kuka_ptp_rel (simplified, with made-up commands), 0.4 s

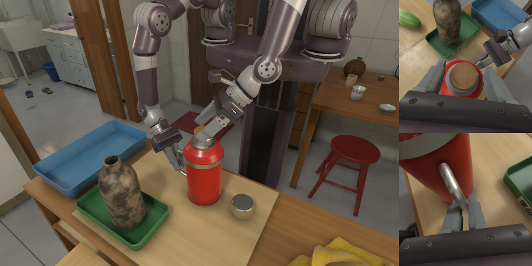R joints 13 63 38 73 91 48 8, 459 -109 95, 24 71 -67, 95 -32 -1, 15. L joints -14 8 66 85 119 31 26, 460 -19 275, 41 -57 -71, -82 -58 0, 70. Torso joints 902. Base. Camera 902 267 627, -68 -45 -57, -54 84 -2

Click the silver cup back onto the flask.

R: PTP_REL {A1 -0.01, A2 0.01, A3 -0.03, A4 -0.02, A5 -0.03, A6 -0.01, A7 0.07}
R: GRIP(0.0)
L: PTP_REL {A1 8.71, A2 -5.41, A3 -3.13, A4 8.69, A5 -9.83, A6 3.19, A7 2.24}
L: GRIP(94.0)
